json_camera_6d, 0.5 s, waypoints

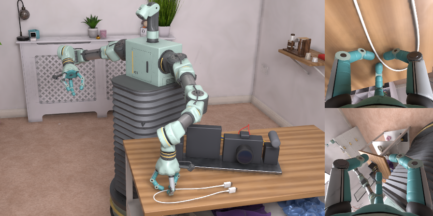R -459 -95 2036, 28 88 -39, 65 12 75, 56, tips 0 -36 147, 31 18 146, -31 18 147. L 18 324 1522, -2 93 36, 32 35 -88, 23, tips 0 20 133, 17 -10 132, -17 -9 132. Base. Camera 854, 2 -93 -36
{"right": {"position": [-0.459, -0.095, 2.036], "rotation": [-0.707, 0.464, 0.533, 0.647, 0.122, 0.753], "gripper": 0.056, "thumb": [0.000, -0.036, 0.147], "index": [0.031, 0.018, 0.146], "middle": [-0.031, 0.018, 0.147]}, "left": {"position": [0.018, 0.324, 1.522], "rotation": [0.946, -0.099, 0.308, 0.323, 0.349, -0.880], "gripper": 0.023, "thumb": [0.000, 0.020, 0.133], "index": [0.017, -0.010, 0.132], "middle": [-0.017, -0.009, 0.132]}, "base": [0.000, 0.000, 0.000]}

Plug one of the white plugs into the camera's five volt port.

{"right": {"position": [-0.460, -0.094, 2.036], "rotation": [-0.707, 0.464, 0.534, 0.647, 0.121, 0.753], "gripper": 0.056, "thumb": [0.000, -0.036, 0.147], "index": [0.031, 0.018, 0.146], "middle": [-0.031, 0.018, 0.147]}, "left": {"position": [0.018, 0.325, 1.522], "rotation": [0.946, -0.100, 0.307, 0.323, 0.350, -0.879], "gripper": 0.012, "thumb": [0.000, 0.014, 0.132], "index": [0.012, -0.007, 0.132], "middle": [-0.011, -0.007, 0.132]}, "base": [0.000, 0.000, 0.000]}
